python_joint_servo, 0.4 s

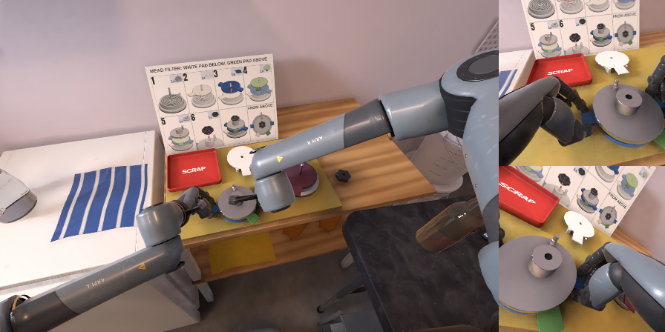R joints 89 46 -110 108 -139 59 -68, 495 -76 29, 1 1 -100, 99 -12 1, 11, tips 16 29 123, 25 63 126, 6 51 121, -14 43 56. L joints 13 52 -58 121 1 -53 105, 476 74 26, 7 -51 -86, -96 -27 8, 9, tips 17 -28 123, 25 -61 125, 6 -45 64, -14 -43 56. Torso joints 726. Base. Head -5 50. Camera 125 -7 627, 64 -6 -77, -9 -100 0
right.servo_j([1.553, 0.801, -1.918, 1.889, -2.421, 1.037, -1.187])
right.gripper.move(0.011)
right.move_thumb(0.016, 0.029, 0.123)
right.move_index(0.025, 0.063, 0.126)
right.move_middle(0.006, 0.051, 0.121)
right.move_ring(-0.014, 0.043, 0.056)
left.servo_j([0.226, 0.903, -1.009, 2.120, 0.026, -0.924, 1.834])
left.gripper.move(0.009)
left.move_thumb(0.017, -0.028, 0.123)
left.move_index(0.025, -0.061, 0.125)
left.move_middle(0.006, -0.045, 0.064)
left.move_ring(-0.014, -0.043, 0.056)
torso.move(0.726)
base.move(0.000, 0.000, 0.000)
head.move(-0.088, 0.873)

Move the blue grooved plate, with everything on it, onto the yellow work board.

right.servo_j([1.550, 0.795, -1.920, 1.878, -2.410, 1.029, -1.200])
right.gripper.move(0.000)
right.move_thumb(0.020, 0.045, 0.118)
right.move_index(0.024, 0.049, 0.121)
right.move_middle(0.006, 0.052, 0.121)
right.move_ring(-0.013, 0.042, 0.057)
left.servo_j([0.226, 0.897, -1.013, 2.109, 0.022, -0.918, 1.833])
left.gripper.move(0.065)
left.move_thumb(0.018, 0.010, 0.123)
left.move_index(0.029, -0.099, 0.126)
left.move_middle(0.006, -0.044, 0.074)
left.move_ring(-0.013, -0.040, 0.066)
head.move(-0.087, 0.871)
